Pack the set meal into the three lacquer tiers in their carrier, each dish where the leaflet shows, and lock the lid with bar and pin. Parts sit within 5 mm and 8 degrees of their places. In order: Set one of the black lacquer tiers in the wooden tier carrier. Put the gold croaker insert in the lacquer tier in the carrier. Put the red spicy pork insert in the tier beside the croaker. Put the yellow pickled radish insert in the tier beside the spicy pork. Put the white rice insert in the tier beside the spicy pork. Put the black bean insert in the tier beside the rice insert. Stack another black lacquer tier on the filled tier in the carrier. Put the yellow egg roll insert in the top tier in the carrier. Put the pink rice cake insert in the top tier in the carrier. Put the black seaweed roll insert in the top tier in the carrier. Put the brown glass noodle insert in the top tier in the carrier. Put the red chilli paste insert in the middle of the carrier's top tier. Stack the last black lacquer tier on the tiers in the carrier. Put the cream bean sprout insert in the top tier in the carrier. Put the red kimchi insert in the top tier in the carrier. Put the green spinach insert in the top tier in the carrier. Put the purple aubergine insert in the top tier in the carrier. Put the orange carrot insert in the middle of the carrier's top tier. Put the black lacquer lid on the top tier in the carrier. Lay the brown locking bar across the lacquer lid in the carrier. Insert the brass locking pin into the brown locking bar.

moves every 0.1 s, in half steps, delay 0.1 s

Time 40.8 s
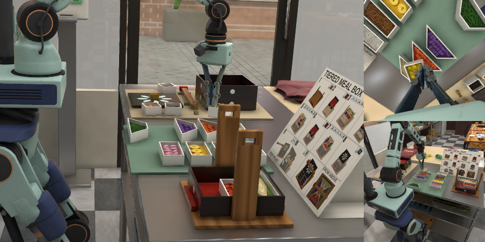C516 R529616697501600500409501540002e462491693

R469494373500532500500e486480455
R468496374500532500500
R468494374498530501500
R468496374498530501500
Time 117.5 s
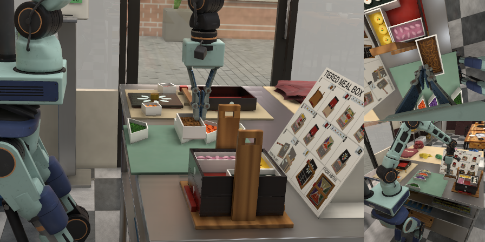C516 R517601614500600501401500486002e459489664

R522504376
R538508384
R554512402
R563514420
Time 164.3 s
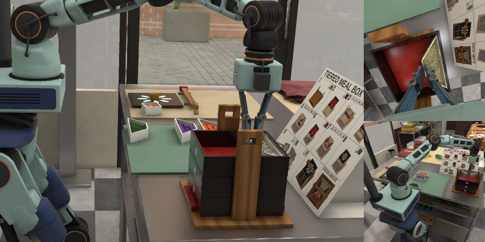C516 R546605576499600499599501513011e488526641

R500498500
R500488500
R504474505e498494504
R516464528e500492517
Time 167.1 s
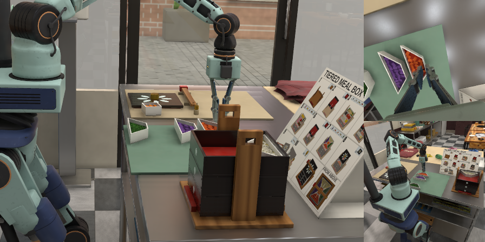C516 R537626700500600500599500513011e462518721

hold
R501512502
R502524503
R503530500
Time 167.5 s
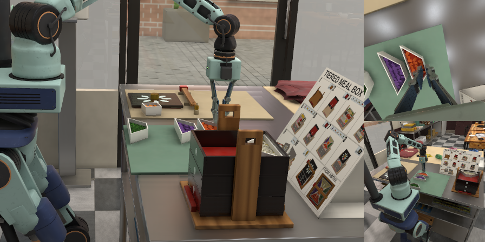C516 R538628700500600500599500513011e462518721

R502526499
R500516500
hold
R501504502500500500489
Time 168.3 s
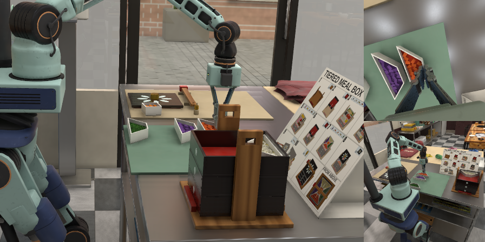C516 R538632700499600500599501513002e464521721

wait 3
R500488500
R500470500
R500440500e481474502
R498420491
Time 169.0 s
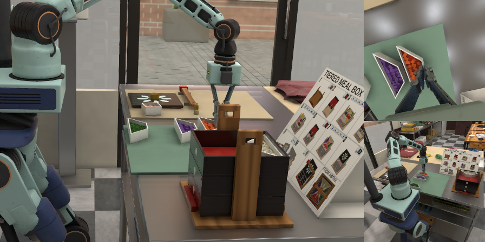C516 R538629700500600500599500513002e463519721

R492424459
R483440420
R478450394500500500500
R475456386e503462460
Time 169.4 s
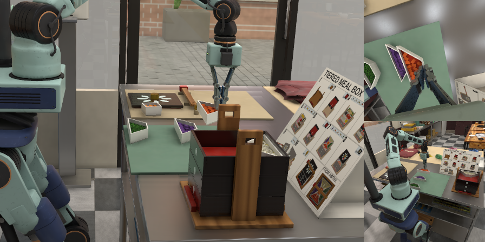C516 R536614691500600500599500513002e459510717

R473460385e506468458
R474460382e510468453
R475460384e511470452
R474460382e513474448
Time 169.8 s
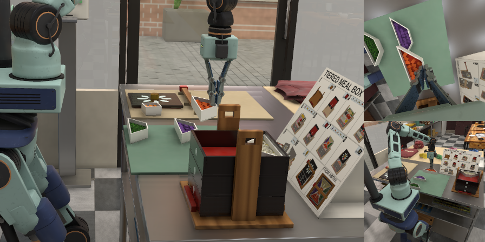C516 R530605666501600500599499513002e460501707

R473464385e515478446
R475462384e515482444
R475464384e518486441
R475464381e520490437
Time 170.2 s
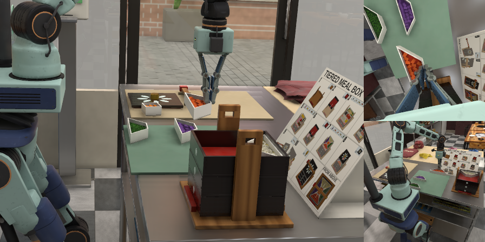C516 R524596640500600500599500513002e463496695

R479470378
R482476376
R491486379
R500494377e541526419
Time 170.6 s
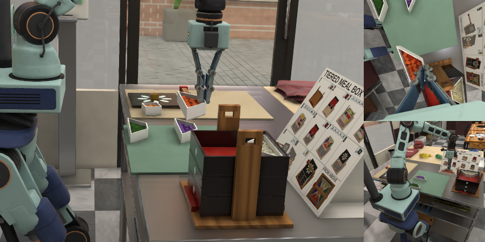C516 R519590614500600500599500513002e468494680

R516502378e548540414
R534508382e547552407
R547512397e541556409
R550514417499500498500e531556419
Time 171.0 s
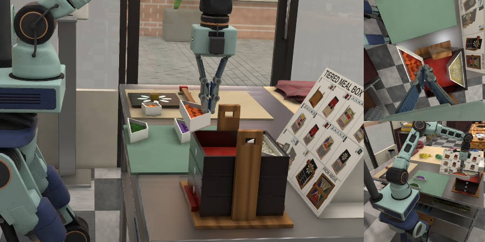C516 R522590587499600500599501513002e478503660

R541512444
R526508468
R513500488
hold
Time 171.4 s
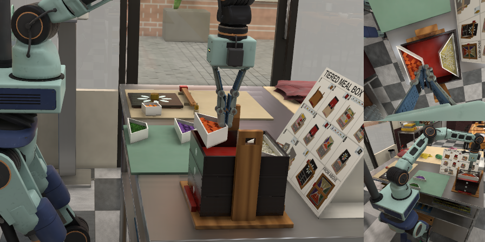C516 R531592574499600500599501513002e483512646

hold
hold
R500508500
R500518500501502502500
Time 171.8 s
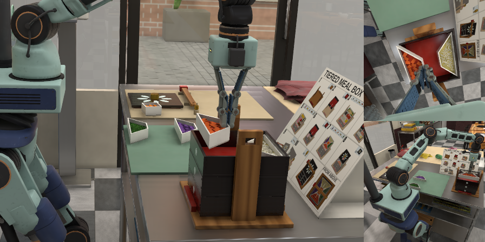C516 R531592574500600500599500513002e483512646

R497522500
R494518499
R493518500
R498520501
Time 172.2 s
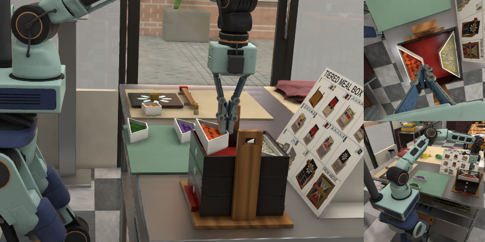C516 R531596573500600500599500513002e483514646

R500528500
R500532500
R500530500
R500524500
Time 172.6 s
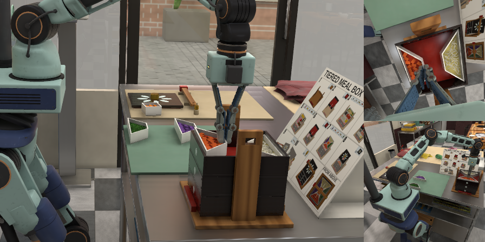C516 R530602573499600500599501513002e484516646

R500512500
hold
hold
hold
R500502500500500500510
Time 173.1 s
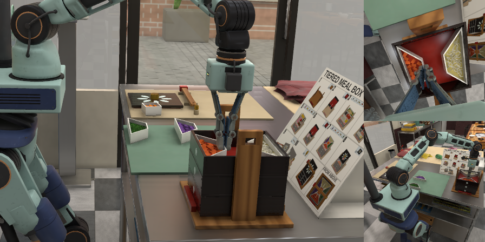C516 R530605573500600500599500513002e485517646

R500502500500500500505
hold
hold
R498500501
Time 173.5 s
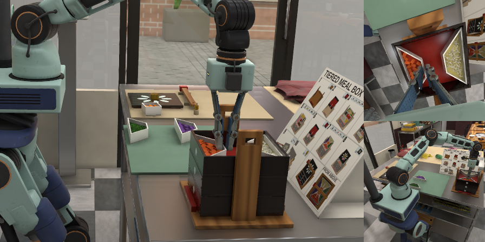C516 R531605573500600500599500513011e485517646

R498488501
R495474504
R478464521e490472530
R458464547
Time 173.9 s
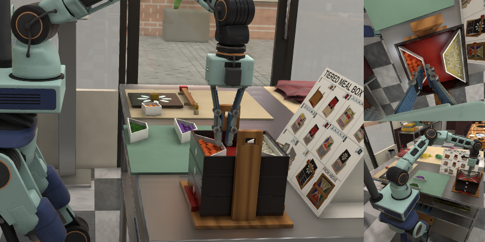C516 R529602574500600500599500513011e484515646

R444470575
R435476594
R436490608e452438596
R442502616e451450594
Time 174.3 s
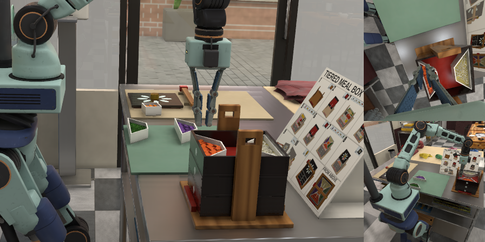C516 R517596591501600500599499512011e477502662

R452518619e450462590
R458528617500498503500e450472580
R461534614e451478574
R461538617e450482570
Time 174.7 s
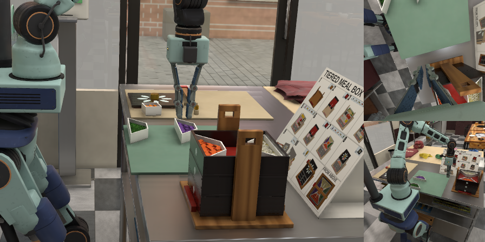C516 R507600617500600500599500513011e466493681

R461538617e449486566
R461538614e448490561
R463538613e448492557
R463540613e448496554
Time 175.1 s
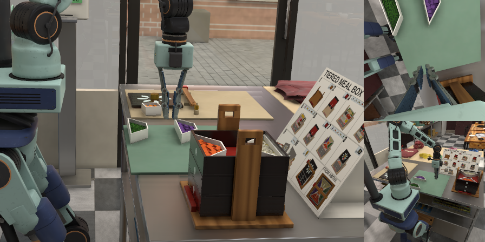C516 R499609642500600500599500513011e454489696

R462540616e447498552
R463538613e447502550
R461540614e447506550
R463540610e449508546
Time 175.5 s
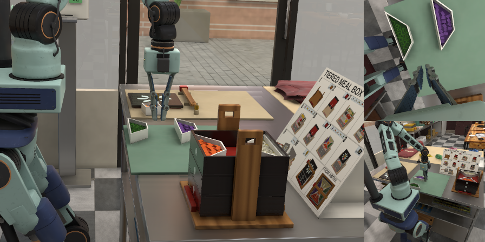C516 R490618667500600500599500513011e442489708

R466536601e454508542
R469532591502500499500e459510536
R478522567
R487512540
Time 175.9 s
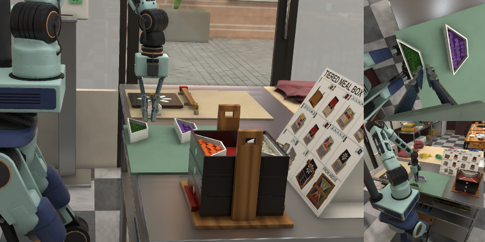C516 R483625689500600499599500513011e432491718

R496506518
hold
hold
hold
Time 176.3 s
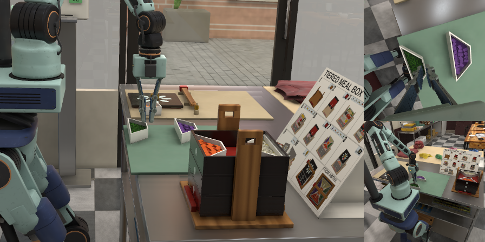C516 R482627692500600500599500513011e429492720

R500512500
R498524501
R500526500
R500524500
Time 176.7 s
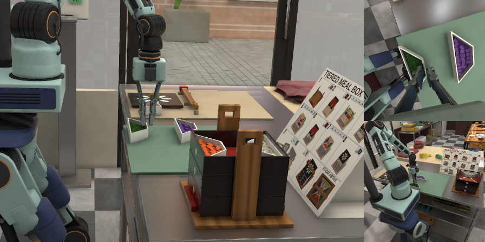C516 R482630692500600500599500513011e431493721

R500514500
R500504500
R500502500500500500489
hold
hold
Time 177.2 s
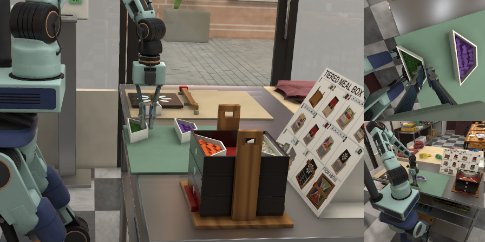C516 R482632692500600500599500513011e434495721

hold
hold
hold
R500486500
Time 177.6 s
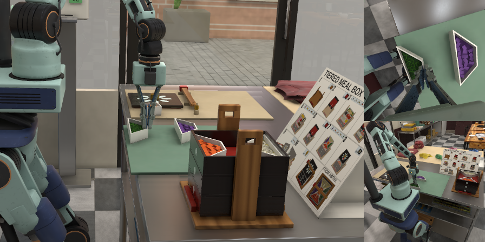C516 R482632692500600500599500513002e434495721

R500466500
R502438499e455470486
R504418492500498500500e448464477
R516420455500482500500e476460458
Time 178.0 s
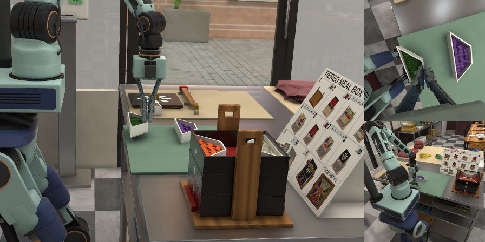C516 R482625692500600500599500513002e428491719

R531436414498466501500e517464442
R541446392500458503500e540468433
R541450384498458501500e545474434
R539452383500458500500e544478435
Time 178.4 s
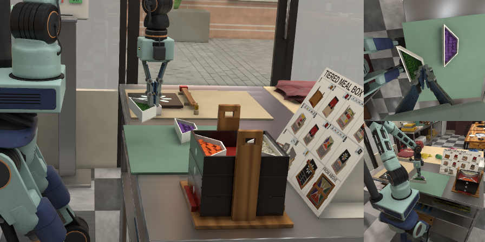C516 R488610677500600501594500533002e429483707

R541454382500460500500
R541456382498460501500
R541458382497460500500
R541458382497460500500
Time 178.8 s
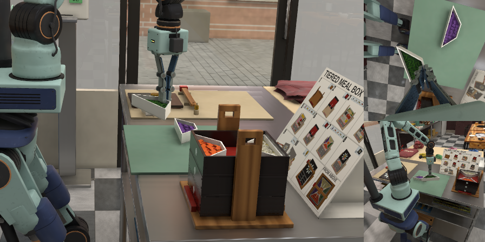C516 R496600651499600501580500560002e439479693

R541460384500460500500e552508446
R542466383500460500500e556516445
R543472380499460498500e559522438
R544482379499460498500e562528433
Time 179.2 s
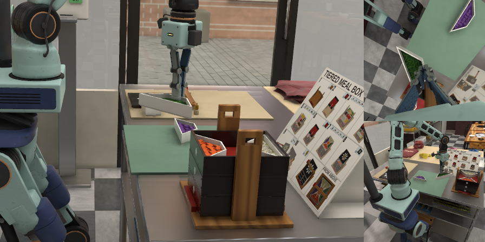C516 R505591625499600501557500582002e450481679

R547490380499460498500e564536429
R555496381499460498500
R563502385499460498500
R571506392499460498500
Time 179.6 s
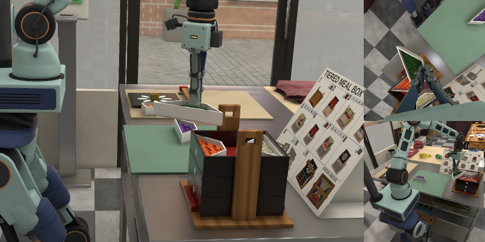C516 R516588599499600501530499595002e465489663

R577510400499460498500
R577514407498462497500
R571514419498466497500
R551510444499476496500
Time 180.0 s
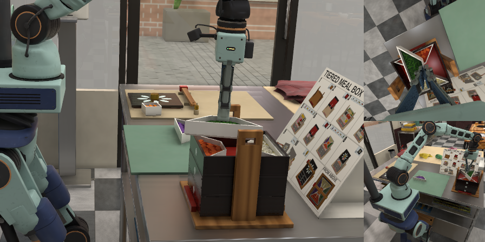C516 R531591576499600501500499600002e476505642

R532506466500484497500
R516502485
hold
hold
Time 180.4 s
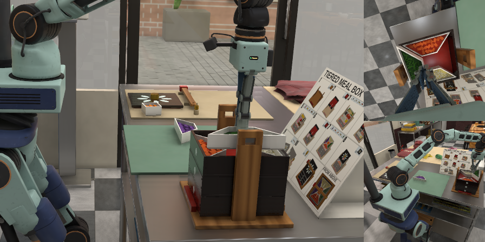C516 R539592568499600501487499599002e479515631

R498498501497500500500
R500498500
hold
R500500500
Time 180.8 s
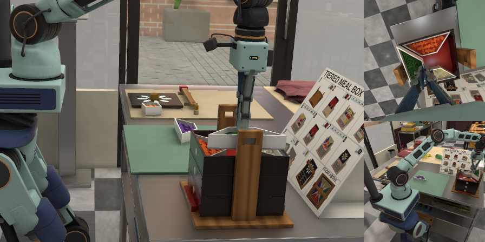C516 R539592568500600500487500599002e479514632

R499510498499500498500
R500516497496500498500
R500518497
R501518494e508512504
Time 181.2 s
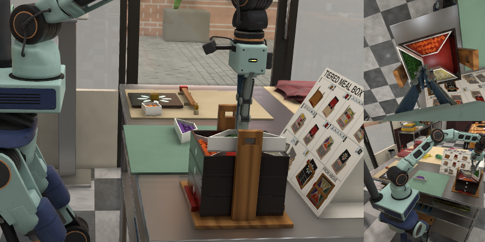C516 R539594567501600499487501599002e479514632

R499518496
R502520499
R500526500
R500534500
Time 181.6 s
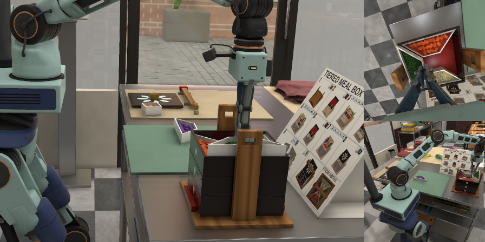C516 R539598567501600498487502599002e481516633

R500532500
R500524500
R498512501
hold
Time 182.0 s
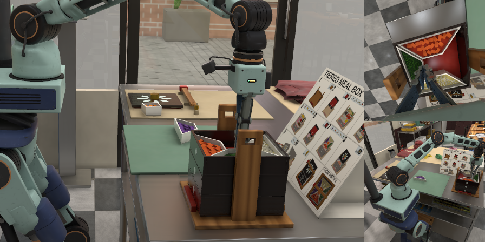C516 R539605567500600498487502599002e482518633

hold
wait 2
R500500500500500500510
R500500500500500500505
hold
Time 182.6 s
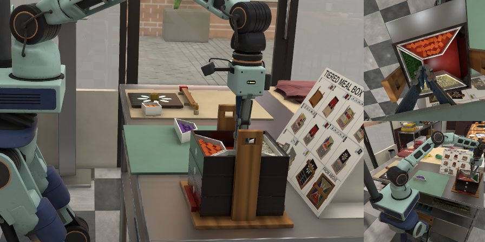C516 R539605567501600498487502599003e482518633

hold
R502500499
R502488499
R497474502
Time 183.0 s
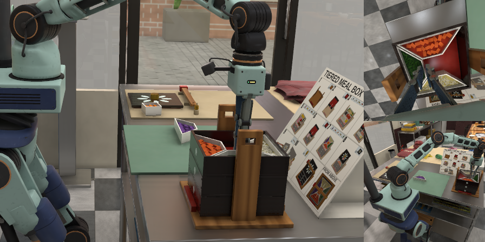C516 R539605567501600498487502599011e482518633

R480466520500490500500
R461466544500478500500
R444470569500470500500
R431476587501464502500e455410576
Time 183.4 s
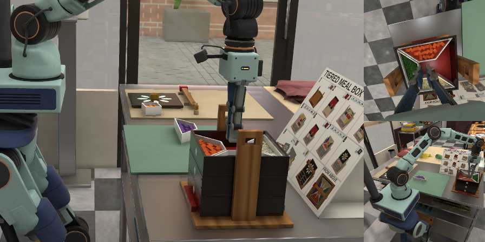C516 R533598573501600498476502597011e479510638

R428484597501464502500
R431492602500462503500
R443500608500462503500
R459510616502462503500
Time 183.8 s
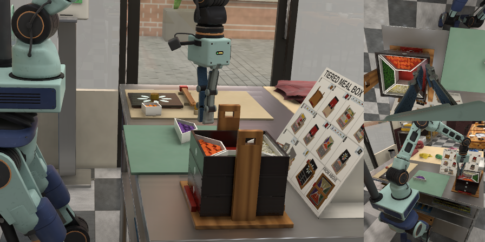C516 R518596594502600498450503587011e466490654

R476520621502460503500
R490528620501460502500e470482547
R499534621501460502500
R506536618501462502500
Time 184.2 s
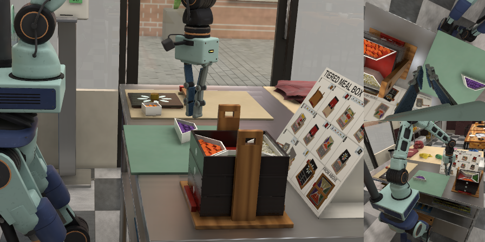C516 R514601621502600499427502568011e456482664

R508538617501462502500
R506538618501462502500
R507538620501460502500
R509538618501460502500
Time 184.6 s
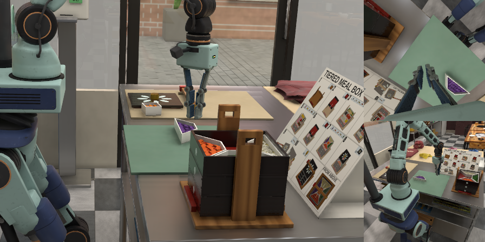C516 R515609646501600499410501544011e454482672

R508538617501462502500e508514544
R509538618502462499500e510518547
R509538618502462499500
R508538614502462499500
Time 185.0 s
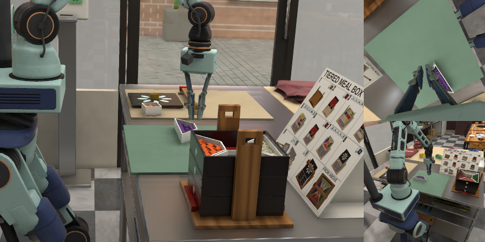C516 R518617672500600499401500516011e456485682

R507534605503466500500
R505530594503470500500
R504522565500478500500
R502512539500486500500
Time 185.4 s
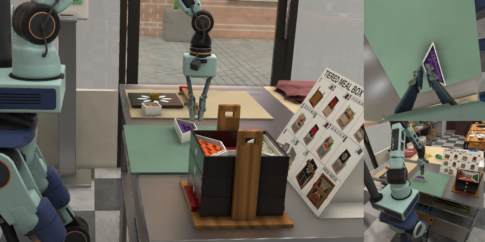C516 R519625694500600500400500491011e459490690

R502504519
hold
hold
hold
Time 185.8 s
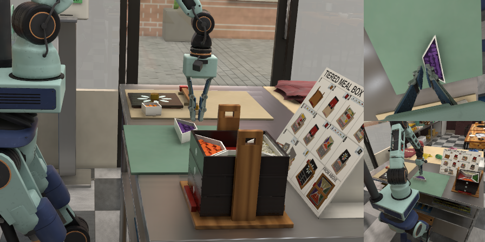C516 R519626697500600500401500487011e460492693

R499508498
R498514497502500499500
R498522497
R498524497
